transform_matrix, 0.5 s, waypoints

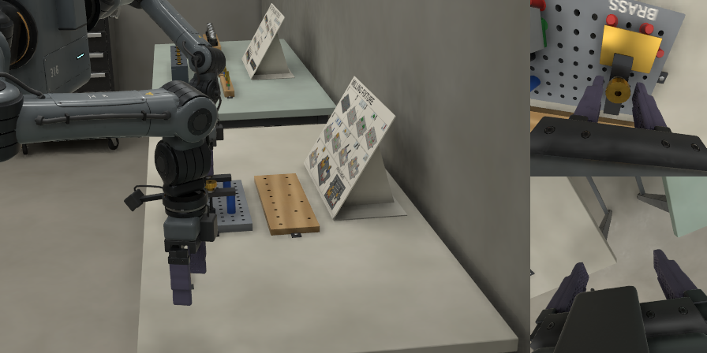R 401 -355 199, 0 0 -100, 0 -100 0, 94. L 249 464 89, 0 0 -100, -28 96 0, 42. Base. Camera 685 -1424 793, -14 92 -35, 99 14 -2
right matrix: 1.000 -0.001 0.000 0.401 -0.001 -1.000 0.000 -0.355 0.000 0.000 -1.000 0.199; gripper: 0.094
left matrix: -0.959 -0.283 -0.001 0.249 -0.283 0.959 -0.003 0.464 0.002 -0.002 -1.000 0.089; gripper: 0.042
base: 0.000 0.000 0.000

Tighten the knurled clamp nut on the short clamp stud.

right matrix: 1.000 -0.001 0.000 0.401 -0.001 -1.000 0.000 -0.355 0.000 0.000 -1.000 0.200
left matrix: -0.751 -0.661 0.001 0.249 -0.661 0.751 -0.002 0.463 0.001 -0.002 -1.000 0.089; gripper: 0.002
